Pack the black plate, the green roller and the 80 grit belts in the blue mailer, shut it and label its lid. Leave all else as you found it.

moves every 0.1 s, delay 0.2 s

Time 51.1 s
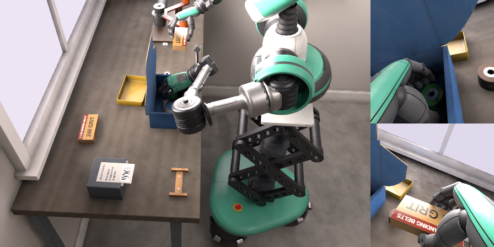C548 R496724573483593466402484506053t515511624i521579625m504579625r488579622l473580609e601697631 L487754524478594525595515526058t515490624i521417625m504416626r487416622l473414609e505698436

L501474499
L502462497e499483496
L505453495e499477495
L505448494e499476493
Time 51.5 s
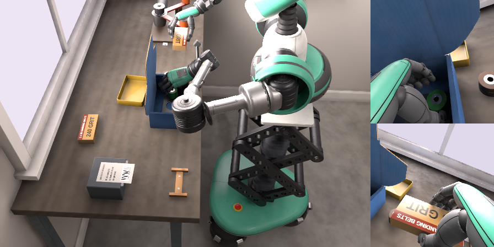C548 R496724573483593466402484506053t515511624i521579625m504579625r488579622l473580609e601697631 L488743523478594525595515526058t515490624i521417625m504416626r487416622l473414609e504694435

L504459495e500482496
L502481497
hold
L500500500
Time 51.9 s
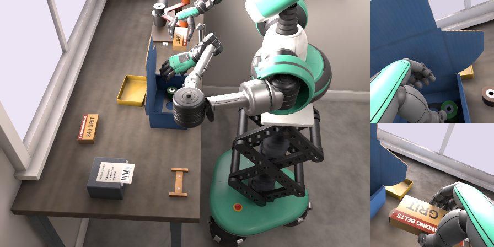C548 R496723573482593466402484506053t515511624i521579625m504579625r488579622l473580609e601697631 L490727521478594525595515526058t515490624i521417625m504416626r487416622l473414609e504686433

hold
B496500503
L501500500 B484499511
B468499522
B457498530
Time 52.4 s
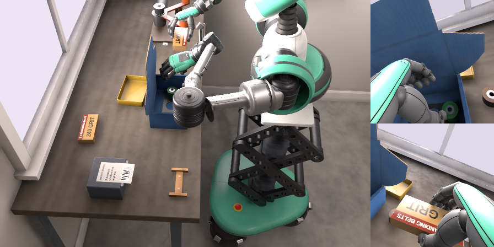C548 R496724573483593466401484505053t515511624i521579625m504579625r488579622l473580609e602697631 L490728520479595525595515527058t515490624i521417625m504416626r487416622l473414609e508686431

B453498533
B456498531
B466499523
B483499513
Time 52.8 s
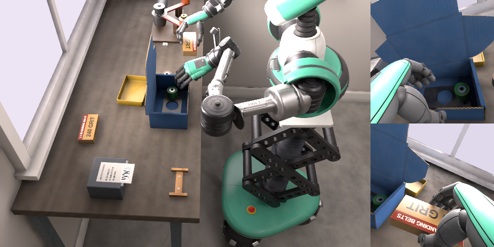C548 R510723561485593465401483496053t515511624i521579625m504579625r488579622l473580609e609697629 L510727508476594523592515535058t515490624i521417625m504416626r487416622l473414609e534686421

hold
hold
hold
hold
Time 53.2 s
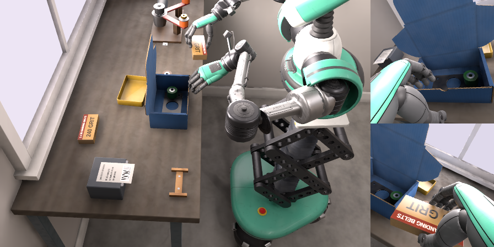C548 R514724557487593464402484493053t515511624i521579625m504579625r488579622l473580609e610697629 L515727505475594522591515538058t515490624i521417625m504416626r487416622l473414609e540686419

hold
hold
hold
hold
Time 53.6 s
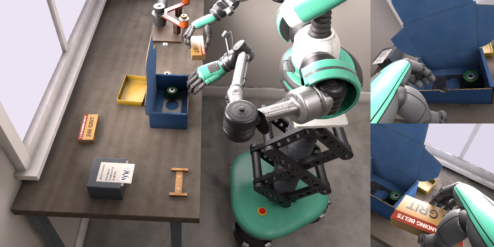C548 R514723557487593464402483493053t515511624i521579625m504579625r488579622l473580609e611697629 L515727505475594522591515538058t515490624i521417625m504416626r487416622l473414609e541686419

hold
R498499492e492491501 L495492500500502500500t500498500i500501500m500501500r500501500l500501500
R495500487500501500500m500494499r499499500e486499500 L490486501499503500500t500493500i500507500m500507500r500507500l500506500
R491501483500502500500e477528492 L483479501499504500500t500488500i500512500m500512500r500512500l500512500
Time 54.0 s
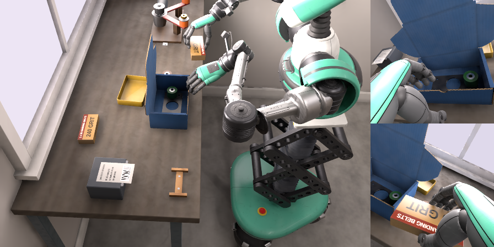C548 R513724557487593464402484493053t515511624i521579625m504579625r488579622l473580609e609695629 L515727505476594522591515538058t515490624i521417625m504416626r487416622l473414609e541686419

R487503472500503500500 L476470502498506500500t500488500i500512500m500512500r500512500l500511500
R485503464500503500500 L472463502498507499500t500498500i500501500m500501500r500506500l500506500
R484503461500503500500 L472459501498508499500t501493498i500504499m500502499r500504500l500503500
R484503461500503500500 L474458500498508500500t500498500i500502500m500503500e503481497
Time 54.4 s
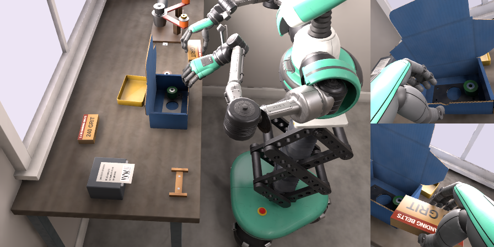C548 R508725545486593465401484497053t515511624i521579625m504579625r487579622l472580609e595712622 L504714506478595521595515529035t515478625i521429625m504428626r487429622l473426609e541680417

R484502462500503501500 L475458501498508500500t500497500m500503500r500501500
R485502463500503501500 L475457501498509500500t500493499i500504499m500503499
R485503463500503500500 L474458501498509500500t500500501i500501500m500501500
R484503463499503500500 L471460500498509500500t500501500
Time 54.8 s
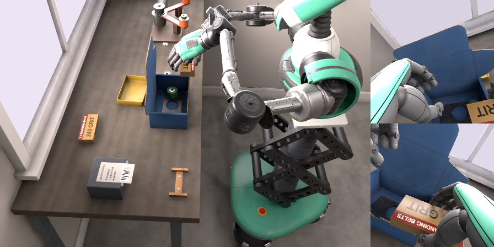C548 R502726530485593466401484500053t515511624i521579625m504579625r487579622l473580609e577723608 L494698506482596520597515518030t515476624i521430625m504430625r487430622l473427609e542673418

R484502462499503500500 L467464500498510500500i500498501
R485502462500503500500 L463472501497512500500e498488513
R485503463500503500500 L458485501497513500500t500501500
R488502470500502501500 L464496501498511500500
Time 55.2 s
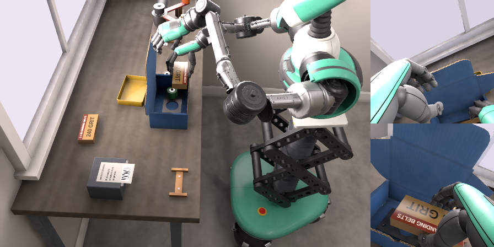C548 R495728513484593466401484505053t515511624i521579625m504579625r487579622l473580609e565726592 L481681506486597519599514502029t515475624i521431625m504431625r487430622l473428609e541667423

R494501485 L481501500
L496501500500501501500
hold
hold
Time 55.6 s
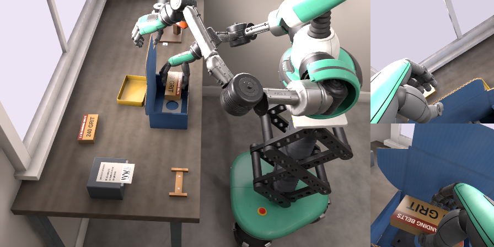C548 R490729503482593467402484507053t515511624i521579625m504579625r487579622l473580609e560727585 L469679506489598518599513489030t515476624i521431626m504431626r487430622l473428609e540667427

R500499500 L500500500
hold
R499500500
hold
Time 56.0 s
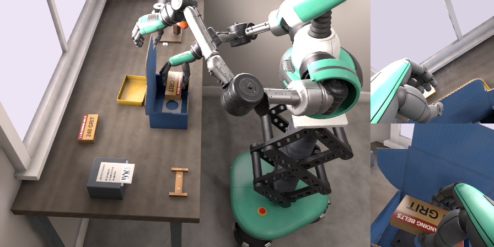C548 R491729503482593467402483507053t515511624i521579625m504579625r487579622l473580609e560727585 L469679506488598518598514489030t515476624i521431626m504431626r487430622l473428609e540668426

R500499500
hold
hold
R497510495
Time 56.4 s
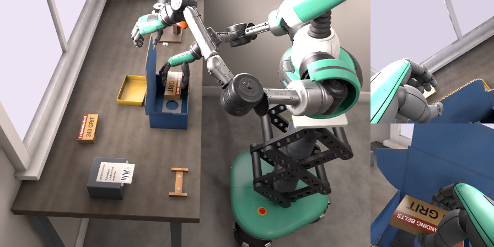C548 R490729503482593467402483507053t515511624i521579625m504579625r487579622l473580609e560727585 L469679507488598518598514489030t515476624i521431626m504431626r487430622l473428609e540668426

R493522491500499500500
R491534490
R492542492500499500500
R495544495e511511501
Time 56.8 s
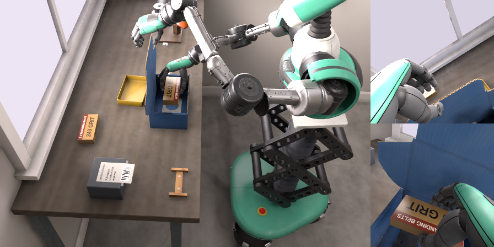C548 R488738500483593467402484506053t515511624i521579625m504579625r487579622l473580609e562730583 L469679507488598518598514489030t515476624i521431626m504431626r487430622l473428609e540668426

R498539498
R500529500
R501518501
R501508501
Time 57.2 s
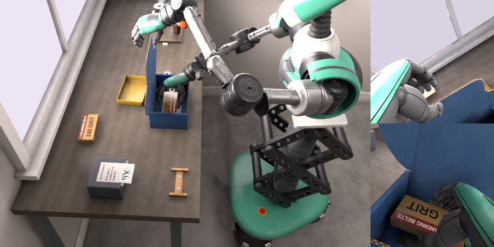C548 R487754499483593467401484505053t515511624i521579625m504579625r487579622l473580609e566734583 L469679507488598518598514489030t515476624i521431626m504431626r487430622l473428609e540668426

R500502500
hold
hold
hold
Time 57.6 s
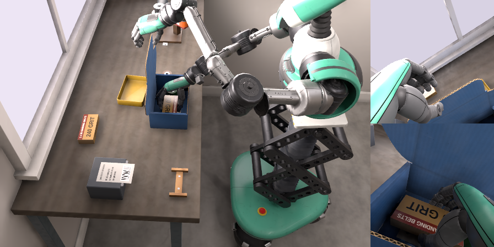C548 R487757499483593467401484505053t515511624i521579625m504579625r487579622l472580609e567735583 L469679507488598518598514489030t515476624i521431626m504431626r487430622l473428609e540668426

hold
hold
R501499500
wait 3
R501501500t500510499i500496499m500497499l500499500 L500510501t500496500i500506500m500505500r500505500l500504500
Rt499500500i500499500m500499500r500499500l500500501 L500521501
R500497500t500499500i500501500m500501500r500501500l500501500 L500525500t500496500i500506500m500506500r500505500l500505500
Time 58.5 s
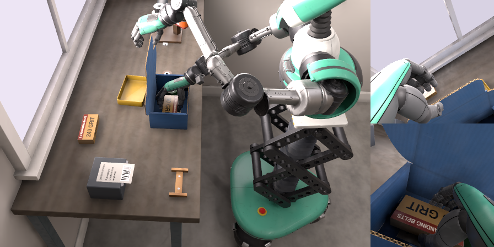C548 R487756499483593467402483505053t515511624i521579625m504579625r487579622l472580609e567735583 L469680507488598518598514489030t515476624i521431626m504431626r487430622l473428609e540668426

R500490500t500499500i500502500m500502500r500502500l500502500 L500524500t500496500i500506500m500506500r500505500l500505500
R502476502t500499500i500503500m500503500r500503500l500503499 L500524500i500506500m500506500r500505500l500505500
R504464504t500498500i500503500m500503500r500504500l500504500 L500524500t500497501i500506500m500506500r500505500l500505500
R506457507500499500500t500493500i500508500m500509500r500510500l500511499e490486506 L501524500t500496500i500506499m500506499r500506500l500505500e500508495
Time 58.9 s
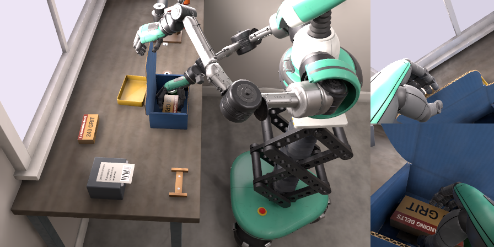C548 R487754499483593467401484505057t515509624i521581625m504581625r487581622l472582609e566734583 L469690507488598518598514489016t515470624i521439626m504439626r487437622l473434609e540674424

R507456512t500494500i500508500e490484510 L501522500t500495500i500506500m500506500r500506500l500505500
R507464524498499498500t500496500 L500514500t500494500i500506500m500505500r500506500l500505500
R505474536497498496500t500499500 L500505500t500495500m500504500r500506500l500505500
R503482546496498494500 Lt500495500l500505500
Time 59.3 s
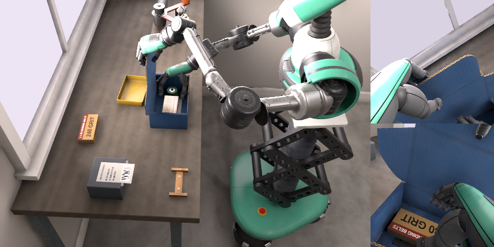C548 R489736503483592466402483505071t515503625i521590625m504589625r487590622l472593608e563728588 L469700507488598518598514489005t515466624i521446626m504446626r487444622l473440609e540677422

R502486550495497494500 L501499501499500501500t500496498i499504498r500506500l500508500
R502483549494497494500 L504500500500500508500t501490496i499507497m500502498
R500477547495497494500e514483527 L507500500501500515500t502484494i499510496m500504498
R499472543495497494500e508480522 L508500499501500518500t502482493i499510496m500504498r501504498
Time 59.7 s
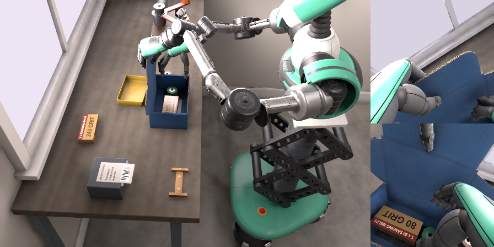C548 R491727526493590458400493502073t515502624i521591625m504590625r487591622l472592608e571724601 L469701507483597518598519489000t515463624i521449626m504449625r487451623l473449610e540678421

R498467539495498494500 L508501499501500519500t502483494l500502499
R495465534495498494500 L507501500501500519500
R490464527495497494500 L506502500501500518500
R477466515495497494500 L506502499501500518500
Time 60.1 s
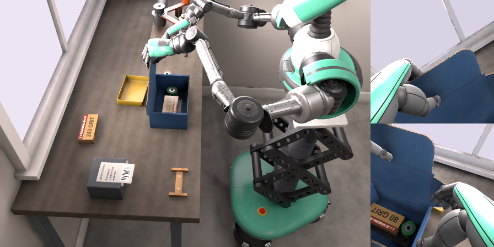C548 R490715541501588452400501499073t515502624i521591625m504590625r487591622l472592608e572716608 L472701507460590519590542489000t515463624i521449625m504450625r487451622l472450609e543681414

R465471504495497494500 L506503499501500519500e504510492
R455484497495497494500 L504503499501499519500
R453496495496498494500 L504504500501499519500
R470501496 L504504500501499519500
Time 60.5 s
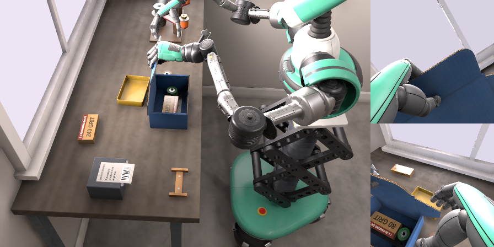C548 R479701547512583445401510494073t515502624i521591625m504590625r487591622l472592608e559707600 L474701507437575520575565489000t515463624i521449625m504450625r487452622l472451609e544686411

R490501498499501500500 L504505500501499519500
L504505500501499519500e501515501
L504505500501500519500e501514502
L503506500501500520500e501515503
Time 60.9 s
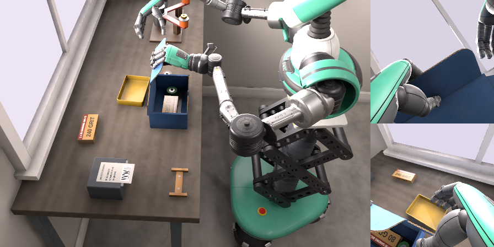C548 R468701545516580443401514492073t515502624i521591625m504590625r487591622l472592608e554704595 L475702506419555521555583491000t515463624i521449625m504450625r487452622l472451609e545693410

L502506500501499520500e500516505
L501506500501499519500e499514507
L501506500502500519500e498513508
L501506500502500519500t501483494m500502499l502501500e498513509
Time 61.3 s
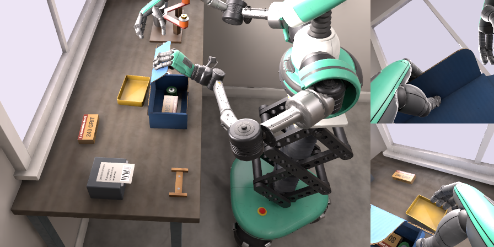C548 R468701545515581443401514493073t515502624i521591625m504590625r487591622l472592608e554704595 L476703507407530521529595491000t515463624i521449625m504450625r487452622l472451609e545699412

L501506500501499519500e498513511
L500506500501499520500e497511513
L500506500501500519500e497510514
L500504500501500511500
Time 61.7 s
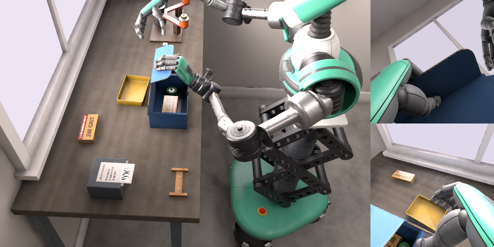C548 R468701545515581443401514493073t515502624i521591625m504590625r487591622l472592608e554704595 L477705507402503521502600492000t515463624i521449625m504450625r487452622l473450610e544704416

L499501500501500504500
hold
hold
R500502499t500502500i500496501m500497501r501497500l500497501 L500499500500500496500t501487495i500507497m501501499r500502499l500501499
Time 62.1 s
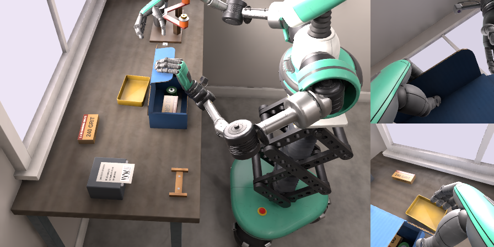C548 R468701545515581443401514493073t515502624i521591625m504590625r487591622l472592608e554704595 L477705506403490521488599493000t515463624i521449625m504450625r487452622l473450610e544705418

R501504497t500508500i500490501m500491501r501492500l500492501 L500497500500500491500t500496499i500502499m500501500r500501500l500501500
R502505496t500512500i500488500m500488500r500488500l500488501 L499495500500500486500t500501500i499500500m500499500r500499500l500499500
R503506495500500501500t500511500i500490500m500488500r500488500 L499495500500500483500t500502500i499499500l500499500
R503507494t500510500i500490500m500488500r500488500l500495498 L500494500500500482500t500502500i500498500m500498500r500498500l500497500e502490490
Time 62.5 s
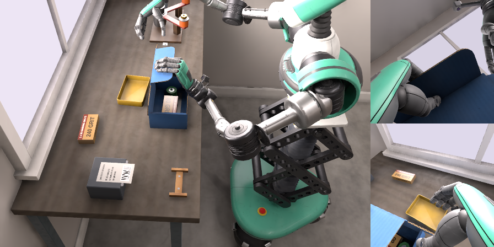C548 R469703544515581443401514493058t515509625i521582626m504582626r488583622l473583611e554705595 L477705507402503521501600492000t515464624i521448626m504449625r487451622l472450610e545704415

R503507495500500501500t500510500i500495500m500495500r500495500l500494499 L501493499500500482500t500502500i500498500m500497500r500497500e501486491
R502504497t500509500i500494500m500495500r500495500l500497500 L501493500499500481500t500505500i500493500m500493500r500493500l501494500
Rt500501499i500496499r500496500l500495500 L501491500499500481500t500510500i500486500m500487500r500486500l501480500
R500500500t500506499i500492499m500495499 L503490500500500481500t500511500i501486500m500486500r500481501l502475499
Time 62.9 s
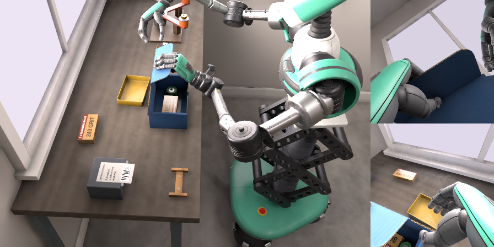C548 R470706542514581443401512493036t515521625i521573626m504572626r488573622l473575609e556708595 L477703507407530521529595492007t515467624i520445626m504445625r487447622l473446610e546698411

Rt500501500i500499500m500499500 L504487499500499482500t500507500r500487499l500484498
Rt500507499i500497499m500499499 L506485499499499481500t500502500m500495500l500497499e499480496
Rt500499500i500502500m500501500 L509481499499500481500l499503500e499475497
Rt500499500 L515472498499500482500e500474497
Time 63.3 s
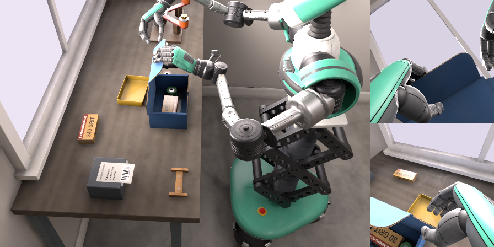C548 R470706542514581443401512493029t515524624i521568625m504569625r488570622l473572609e556708595 L479700506417552521551585492030t515476624i521431626m504432625r487430622l474425609e546692409

Rt500498501 L520467495500500483500e502474496
L514472488502502483500l500501500
L503481479505503482500
L495487473507503482500
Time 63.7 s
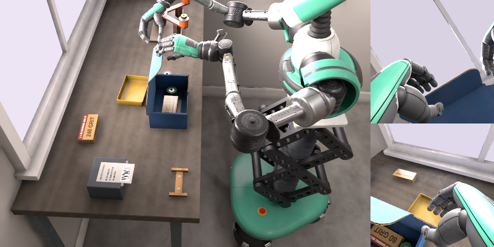C548 R470706542514581443401512493030t515524624i521569625m504569625r488570622l473572609e556708595 L486689505434572521572569491030t515476624i521431626m504431625r487430621l473428609e547682406

L492491470507503482500
L490494469507503482500
L490497469507503482500
L488502470507503483500
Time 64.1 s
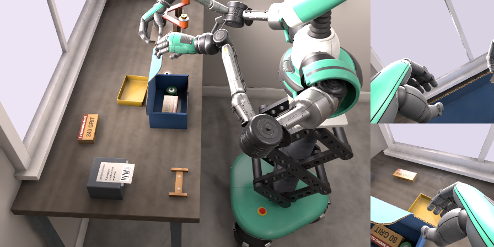C548 R470706542514581443401512493029t515524625i521569625m504569625r488570622l473572609e556708595 L485684493456584531588548493030t515476624i521431626m504431625r487430621l473428609e554680397

L486506471507503483500e510500490
L484511474507503483500
L482515476507503483500
L480523479508503482500
